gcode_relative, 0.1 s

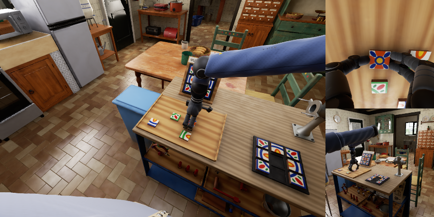R 650 117 20, -2 0 -100, -100 4 2, 48, tips 0 -36 162, 15 35 165, -15 35 165. Base. Camera 129 35 646, 62 33 -71, 46 -89 0

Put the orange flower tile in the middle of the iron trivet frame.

G91 G1 X0.0 Y-1.0 Z6.6 A0.0 B0.0 C0.0 S33.2
M100 (index) 0.0 -0.8 -1.3
M100 (middle) 0.0 -1.1 -1.2
